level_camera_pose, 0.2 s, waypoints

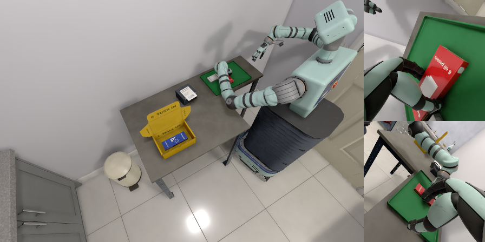R 500 911 1086, -12 99 -7, -85 -14 -50, 52, tips 12 7 104, 18 71 106, 4 71 105. L 277 1035 1047, -15 95 27, -88 0 -48, 54, tips 13 -5 105, 17 -72 105, 3 -72 105. Base. Camera 1852, -6 85 53, 100 7 0
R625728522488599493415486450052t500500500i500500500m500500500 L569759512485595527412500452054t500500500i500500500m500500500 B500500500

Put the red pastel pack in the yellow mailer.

L569759512485595527412500452038t500488500i500507500m500504499
